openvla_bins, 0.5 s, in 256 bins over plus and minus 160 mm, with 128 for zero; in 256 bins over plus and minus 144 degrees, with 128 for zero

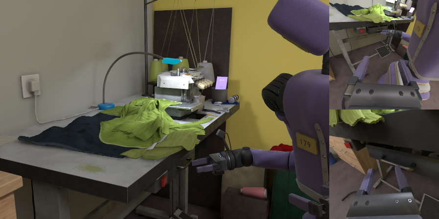R 111 191 1076, -97 15 -17, -20 -21 96, 50. L 281 164 608, -33 -3 94, 94 -13 33, 68. Camera 447, 0 -98 -22

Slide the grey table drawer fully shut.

120 127 131 128 129 129 189 128 128 128 128 128 128 255
